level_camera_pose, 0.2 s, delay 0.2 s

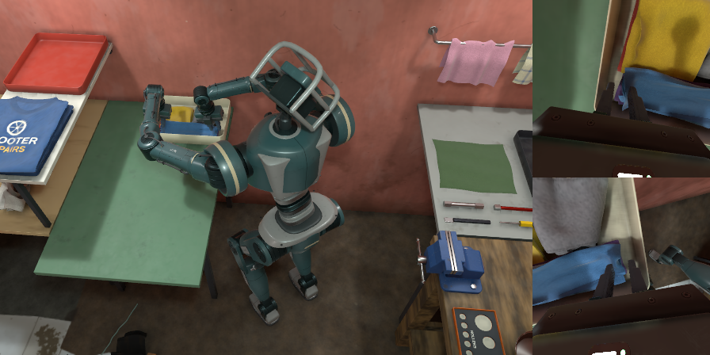R -238 1416 1378, 16 98 12, 98 -14 -11, 25. L -483 1413 1401, -13 98 13, 99 14 -8, 25. Base. Camera 2274, -1 79 61, 100 1 0
R440854594516598512598486489025 L379853600487598513599514492025 B500500500

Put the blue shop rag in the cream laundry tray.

R441847595509600501599491490028 L379847601492600501599508491028
